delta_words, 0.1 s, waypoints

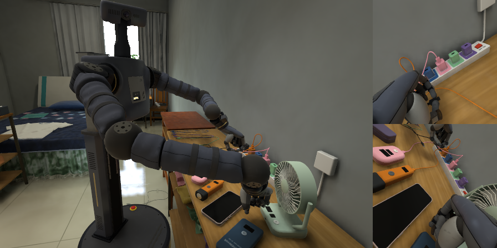R 201 409 474, 0 100 0, 53 0 85, 0, tips 21 44 80, 17 47 124, 6 43 75, -10 40 66, -21 34 61. L 242 364 796, 6 98 -19, -99 3 -15, 1, tips 17 -34 107, 19 -55 107, 7 -44 65, -10 -41 58, -22 -41 53. Base. Camera 442, 1 28 96, 100 -3 0

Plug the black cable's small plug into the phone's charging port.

R up 1 away 1t500500500i500501501m500500500r500500500l500500500 L right 12 up 10 near 36 tipnear 2 cw 5 open 1t500496498i500504498m500500500r500500500l501501501 B500500499
